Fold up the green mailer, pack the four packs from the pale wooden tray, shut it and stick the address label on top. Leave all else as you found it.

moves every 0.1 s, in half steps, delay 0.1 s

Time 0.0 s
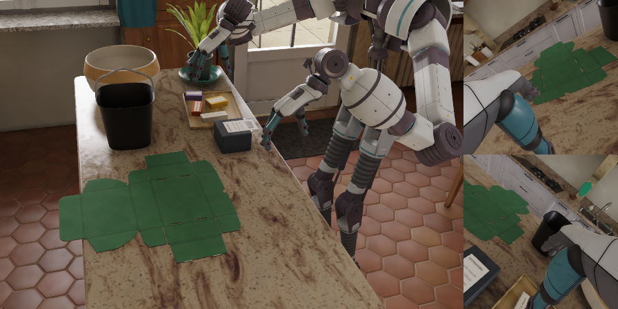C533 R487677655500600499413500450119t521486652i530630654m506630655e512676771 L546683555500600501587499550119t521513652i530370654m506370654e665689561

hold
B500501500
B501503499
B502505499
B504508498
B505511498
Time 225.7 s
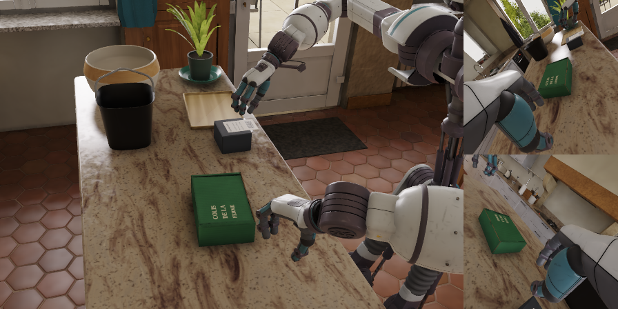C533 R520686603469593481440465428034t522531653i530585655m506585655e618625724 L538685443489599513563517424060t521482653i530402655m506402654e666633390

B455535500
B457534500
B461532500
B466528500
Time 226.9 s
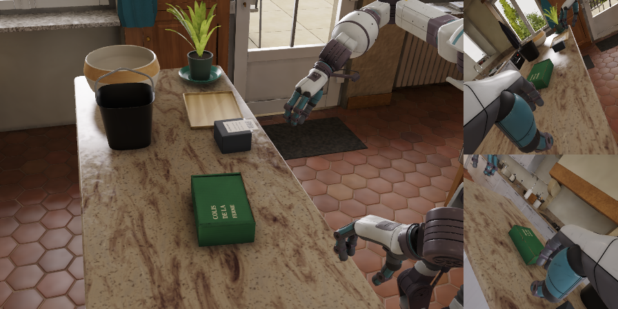C533 R558686589469593481439465429034t522531653i530585655m506585655e657625710 L576685429489599513563517424060t521482653i530402655m506402654e704633375

hold
hold
hold
hold
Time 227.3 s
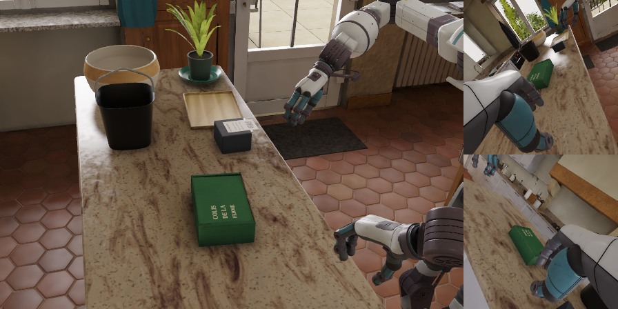C533 R559685589469593481439465429034t522531653i530585655m506585655e657625710 L576685428489599513563517424060t521482653i530402655m506402654e704633375

hold
R489500524495508504500
R478498553491518507500
R468500579487526513500
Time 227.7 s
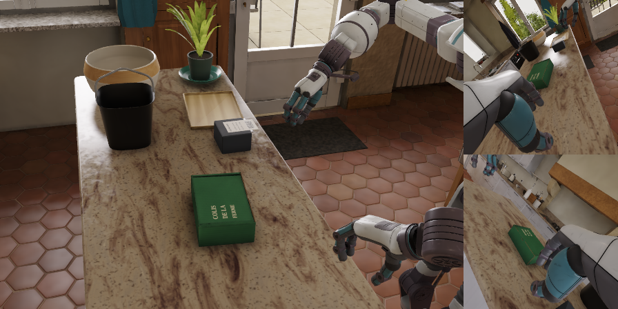C533 R558686590468593481438464430034t522531653i530585655m506585655e658625710 L576685428489599513563517424060t521482653i530402655m506402654e704633375

R461500592484530515500
R457502598482532516500
R456502596484534515500
R456502593484534515500e543524507
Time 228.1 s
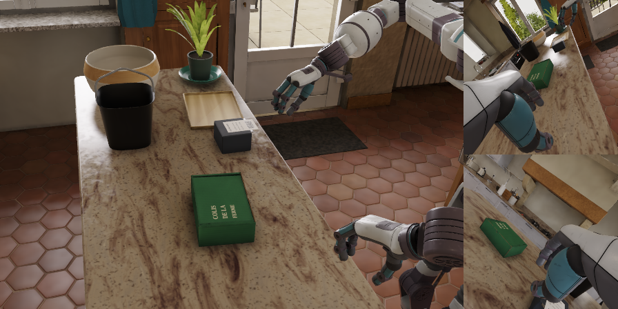C533 R550685608455587478430451448034t522531653i530585655m506585655e670624713 L576685428489599513563517424060t521482653i530402655m506402654e704633375

R454502593484532515500e535520506
R451520580486528514500e510530500
R446540561487524513500
R448552531493516508500
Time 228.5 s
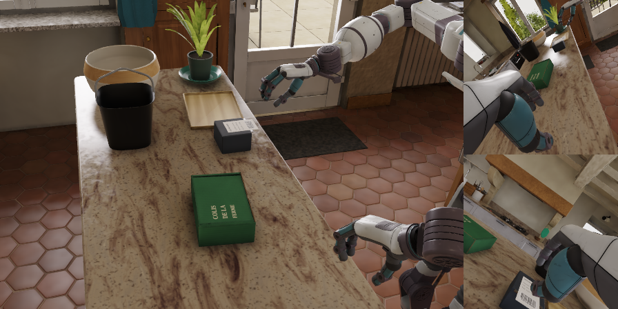C533 R540687627443579480426439471034t522531653i530585655m506585655e677629714 L576685428489599513563517424060t521482653i530402655m506402654e704633375

R457556506498508504500
R475538494
hold
R502500499
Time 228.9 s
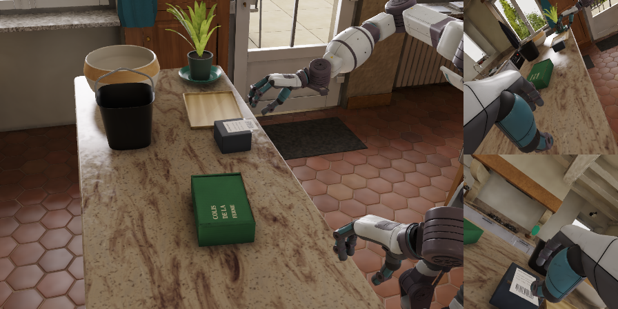C533 R531697631438577482427436478034t522531653i530585655m506585655e669634712 L575685428489599513563517424060t521482653i530402655m506402654e704633375

hold
hold
R501522502
R504546502499498498500e489496499
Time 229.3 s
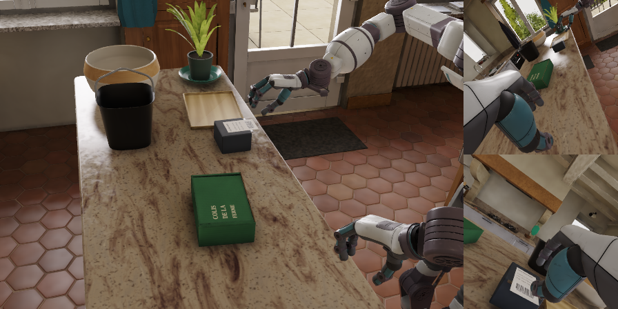C533 R531697631438576482427436478034t522531653i530585655m506585655e669634712 L576685428489599513563517424060t521482653i530402655m506402654e704633375

R504562502e473488495
R500566503e460486491
R488552497e450490488
R473534491
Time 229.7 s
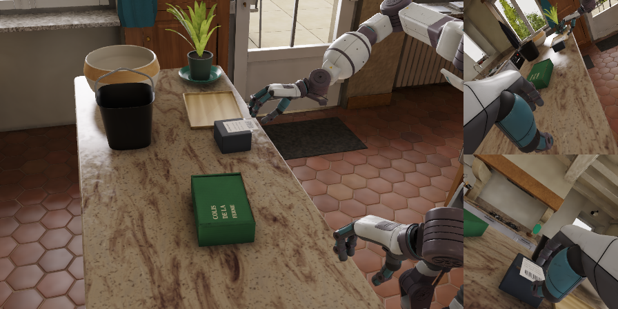C533 R531708631439577481427436478034t522531653i530585655m506585655e664632711 L576685428489599513563517424060t521482653i530402655m506402654e704633375

R464512487
R464508490t500501500i500499500m500499500
R477498493t500504500i500496500m500496500
R493496498t500503500i500498500m500499500
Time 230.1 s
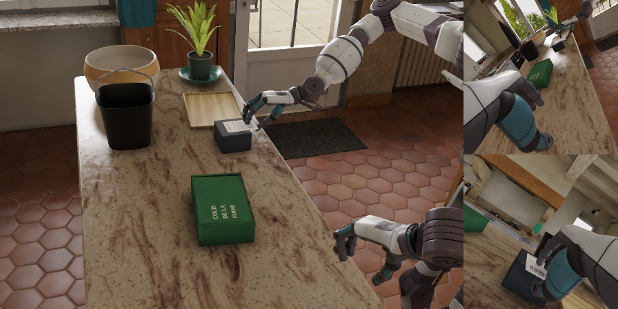C533 R525713629439577481426436478034t522531653i530585655m506585655e655632709 L576685428490599513563517424060t521482653i530402655m506402654e704633375

R507496502t499500500m500499500
R510496503t500502500i500497500m500497500
R508496504t500505500i500495500m500493500
R507498502t500504500i500495500m500495500
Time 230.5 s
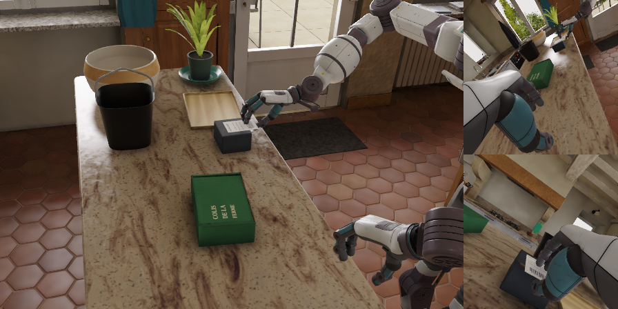C533 R525712629439577481426436478029t521533653i530582655m506582655e655632709 L576685428489599513563517424060t521482653i530402655m506402654e704632375

R507498502t500504500i500495500m500495500
R506496501t500504500i500495500m500495500
R504498502i500495500m500495500
Rt500504500i500494500m500494500
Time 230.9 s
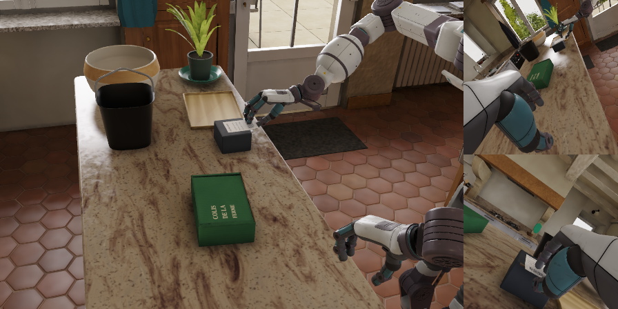C533 R526711629439577481426436478016t522539653i530575655m506575655e657632709 L576685428489599513563517424060t521482653i530402655m506402654e704632375

Rt500504500i500494500m500494500
Rt500504500i500494500m500494500
Rt499504500i500494500m500497500
Rt500503499i500498499m500498499
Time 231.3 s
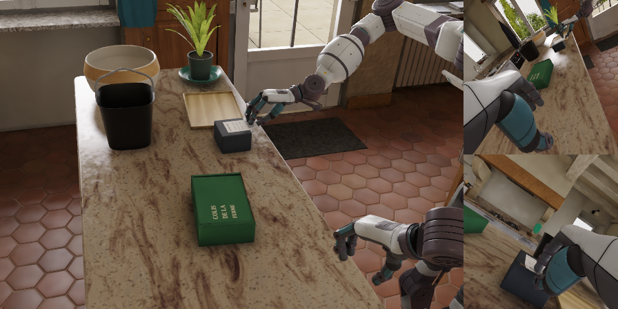C533 R527711630439577481427436478007t522542653i530568655m506569655e657632710 L576685428489599513563517424060t521482653i530402655m506402654e704632375

R500500500t500506498i500497498m500498498
R497490500
R496474498m500497498
R493462498t500504499i500496499m500497499
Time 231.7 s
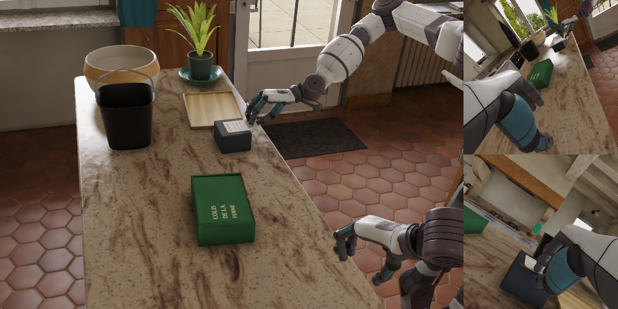C533 R526710629439577481427436478003t522544653i530567654m506568655e657632710 L576685428489599513563517424060t521482653i530402655m506402654e704633375

R493454498t500504499i500496498
R490450497t501504499i500495499m500498500
R488446497t501505499i500496499m500498499
R486438496m500497499
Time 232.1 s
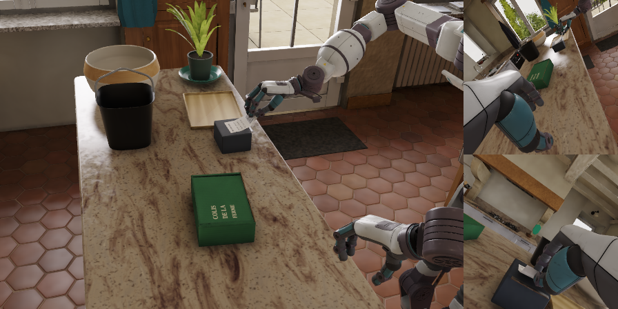C533 R525701629439577481426436478000t522547652i530564653m506566654e660631710 L576685428489599513563517424060t521482653i530402655m506402654e704632375

R486430496t501506499
R489434496
R490444497i500496499m501497499
R493464498t500506498i500495498
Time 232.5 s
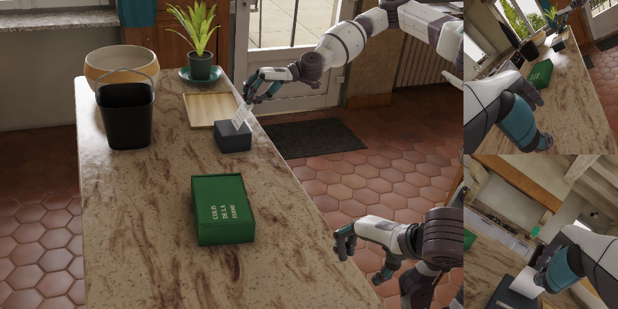C533 R522688628439577481426436478000t522547653i530564654m505566654e662629711 L576685428489599513563517424060t521482653i530402655m506402654e704632375

Rm500496499
Rt500507498
hold
hold
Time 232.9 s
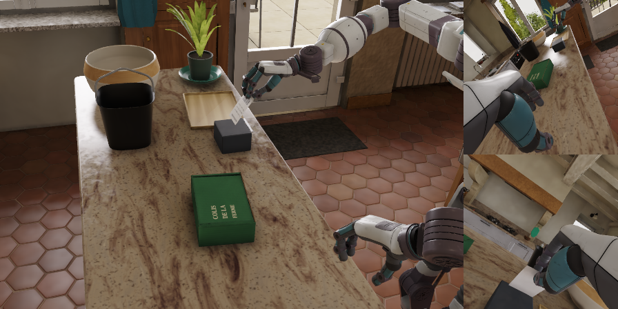C533 R521684628439577481426436478000t522547653i530564654m506565654e662629711 L576685428489599513563517424060t521482653i530402655m506402654e704632375

hold
R495500474500490500500
R488498443500478500500
R480498416500468500500
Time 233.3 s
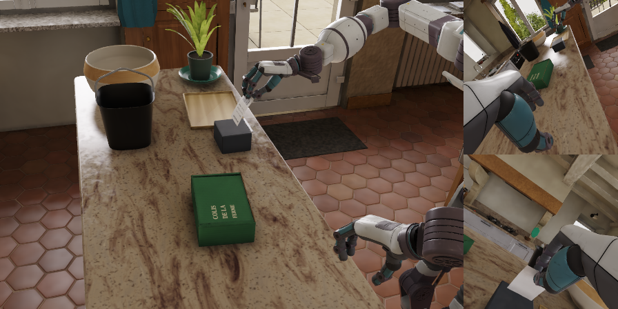C533 R521683626439577480427436476000t522547653i530564654m505564654e661629711 L576685428489599513563517424060t521482653i530402655m506402654e704632375

R476500405500464500500
R477500403500464500500
R481496411500466500500i499496499m501496498
R485496430500472500500
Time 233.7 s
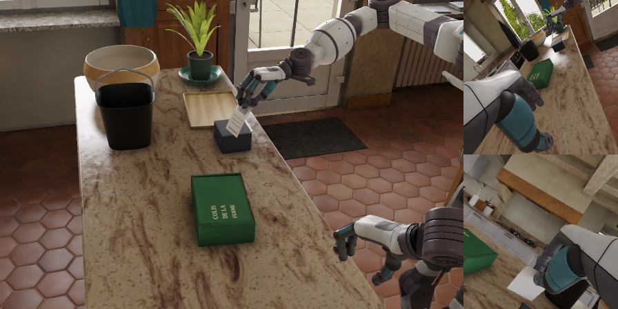C533 R517683607446577466435436459000t522547653i530564654m505564654e648629707 L576685428489599513563517424060t521482653i530402655m506402654e704632375

R491496453500482500500
R495498471498488501500
R497496477498490501500
R497500477499492498500
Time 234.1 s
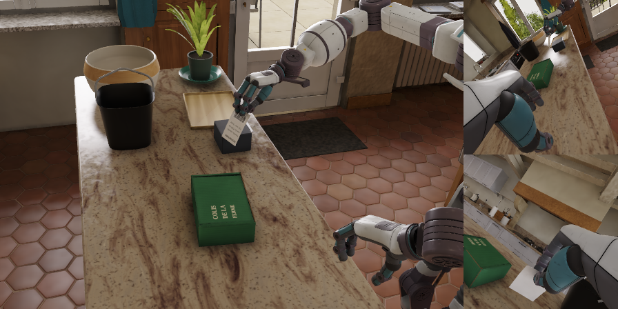C533 R515683595451577459442436450000t522547653i529564654m506564654e640631703 L576685428489599513563517424060t521482653i530402655m506402654e704632375

R494496477498492501500
R493496475498492501500
R495504478500492500500e485524491
R494498477500490500500
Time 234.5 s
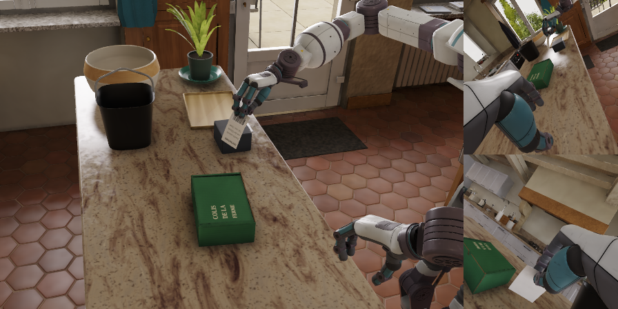C533 R514683591454577455445436447000t522547653i529564654m506564654e637634701 L576685428489599513563517424060t521482653i530402655m506402654e704632375

R492500468500488500500
R485494436498476501500
R478498408500466500500
R474500390500460500500
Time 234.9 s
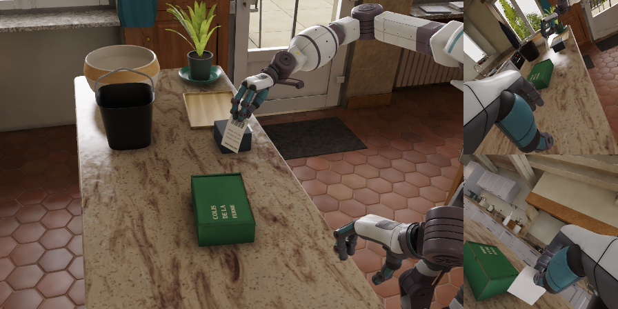C533 R513682583459577451451436441000t522547653i529564654m506564654e631640698 L576684428489599513563517424060t521482653i530402655m506402654e704633375

R472496390500460500500
R474498390499460498500t501507498i500495498m500496497
R476496392500460500500
R476496392500460500500
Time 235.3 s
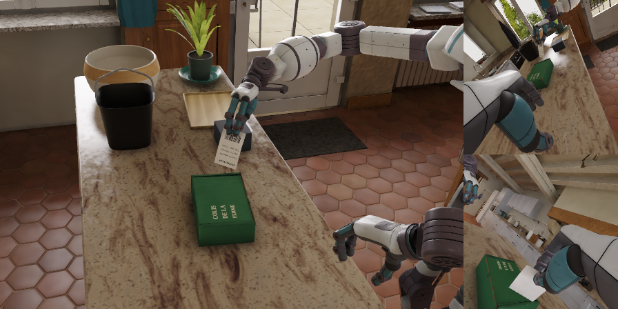C533 R508682560475577441470436430000t522547653i529564654m506563654e613651683 L576685428489599513563517424060t521482653i530402655m506402654e704633375

R476496392500460500500
R474498390500460500500
R473498389500460500500
R474500390500462500500
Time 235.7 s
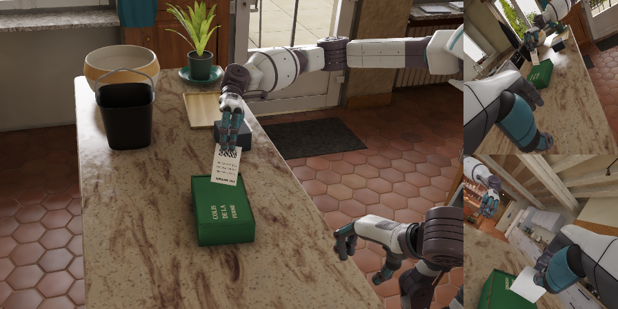C533 R504681537493577436492436424000t522547653i530564654m506563653e595658659 L576685428489599513563517424060t521482653i530402655m506402654e704633375

R477506403503466500500
R484526438508476501500
R490542477517488502500
R494546515524496504500
